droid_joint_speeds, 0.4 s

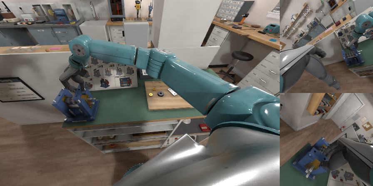R joints 90 9 -75 69 83 -63 -7, 559 63 1053, 0 0 -100, 43 90 0, 16, tips 13 30 124, 23 61 126, 6 62 125. L joints 120 48 -57 110 89 -115 59, 413 230 1322, 0 0 -100, -100 0 0, 96, tips 15 12 123, 21 -106 124, 4 -106 125. Torso joints 330. Base. Head -30 48. Camera 129 -39 1384, 58 -33 -74, -50 -87 0

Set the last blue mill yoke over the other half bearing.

[-0.05, 0.00, 0.00, 0.00, -0.03, 0.05, 0.09, 0.99, 0.000, 0.000, 0.000, 0.000, 0.000, 0.000, 0.000, 0.000, 0.000, 0.00, 0.00, 0.00, 0.00, 0.00, 0.00, 0.00, 0.00, 0.000, 0.000, 0.000, 0.000, 0.000, 0.000, 0.000, 0.000, 0.000, 0.000, 0.000, 0.000, 0.000, 0.00, 0.00]
